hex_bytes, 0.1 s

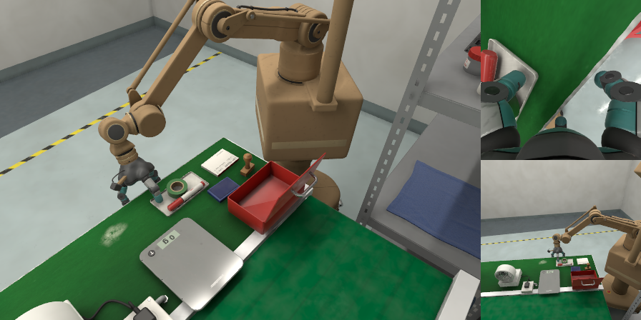R -283 792 694, 32 90 -28, -68 43 59, 106, tips 0 -64 119, 54 31 120, -54 31 120. Camera 783, 0 68 73, 100 0 0

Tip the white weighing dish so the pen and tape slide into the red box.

80080080080080080035A800800800800800800800800800
